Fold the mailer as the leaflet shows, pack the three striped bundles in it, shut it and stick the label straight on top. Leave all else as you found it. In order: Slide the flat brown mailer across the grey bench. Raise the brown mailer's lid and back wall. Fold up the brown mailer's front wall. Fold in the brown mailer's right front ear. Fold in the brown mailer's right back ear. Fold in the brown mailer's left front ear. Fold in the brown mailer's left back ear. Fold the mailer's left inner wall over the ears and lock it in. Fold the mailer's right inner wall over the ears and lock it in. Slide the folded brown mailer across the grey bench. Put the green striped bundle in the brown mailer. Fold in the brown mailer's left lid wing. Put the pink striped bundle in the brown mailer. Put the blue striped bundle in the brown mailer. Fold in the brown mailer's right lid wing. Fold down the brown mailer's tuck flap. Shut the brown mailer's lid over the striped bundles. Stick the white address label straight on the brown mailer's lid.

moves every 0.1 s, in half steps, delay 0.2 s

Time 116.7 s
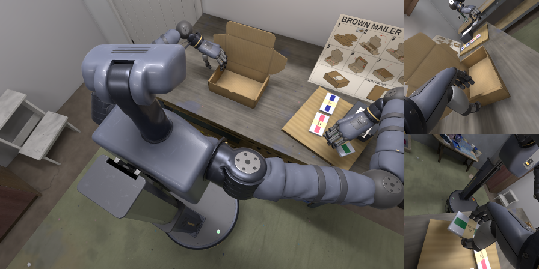C564 R606700335500600499405500467050t516511625i521576625m504576625r487576622l472590609e591647280 L493704439517599496407517534048t515484624i521422625m504422625r488421621l473420609e397678416

R453502547502538501500 L475492514503470500500
R453502547502538501500 L475492517501470498500
R455502549500538500500 L477494518501470498500
R455502549500538500500t498521497r500497499 L475494517503472500500
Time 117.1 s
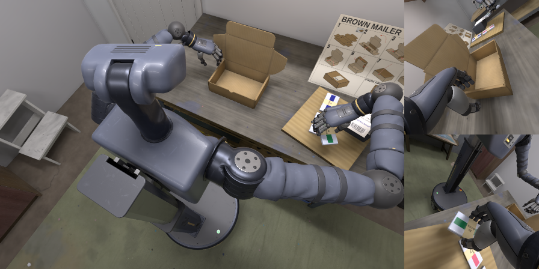C564 R596700346500600500400500496050t516511625i521576625m504576625r487576622l472590609e591647280 L488701442518598502402517513048t515484624i521422625m504422625r488421621l473420609e388676414

R453502547502538501500 L475492517504472498500
R454502546502538501500 L477492518502470497500
R454502546500536500500e500498497 L480494517500470497500
R455502549501536498500e502492501 L480494517500472497500
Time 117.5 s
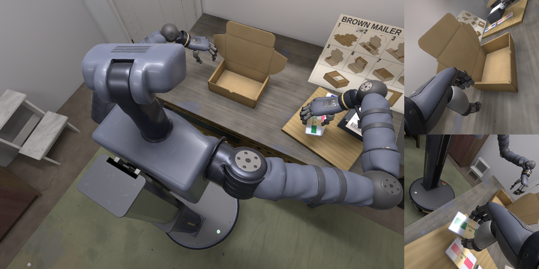C564 R586700356500600499403500524050t515511624i521576625m504576625r487576621l472590609e591648279 L482699446518598508402519491048t515484624i521422625m504422625r488421621l473420609e380675412

R453502550501538498500e500500503 L481494519499472494500
R453502547502538501500e500506507 L483492520498472493500
R453502547502538501500e501498508 L486492519496472492500
R456502547500538500500e502500511 L489494519494472491500
